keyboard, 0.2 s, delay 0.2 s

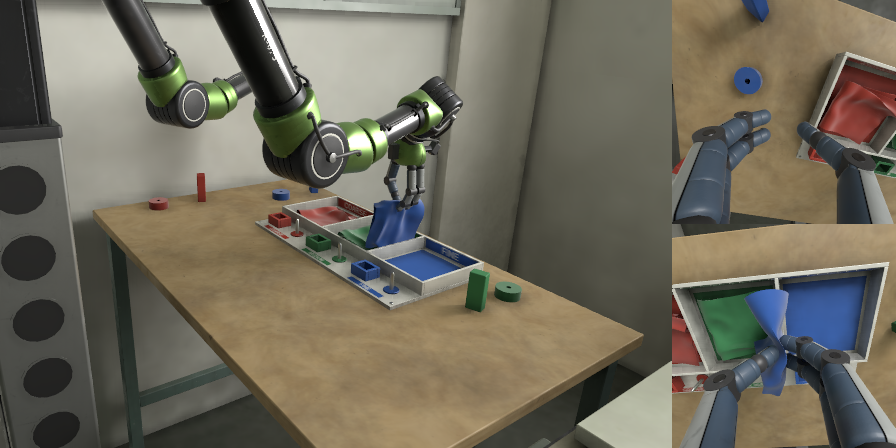R 158 382 1149, 0 100 0, 59 0 -80, 0, tips 0 -13 145, 12 3 146, -12 4 146. L -106 376 1474, 0 100 0, 72 -1 -69, 28, tips 0 23 146, 12 -22 146, -12 -22 147. Base. Camera 513, 1 35 93, 100 -4 0

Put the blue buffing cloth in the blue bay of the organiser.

R> d12 f16 s17 L> x1
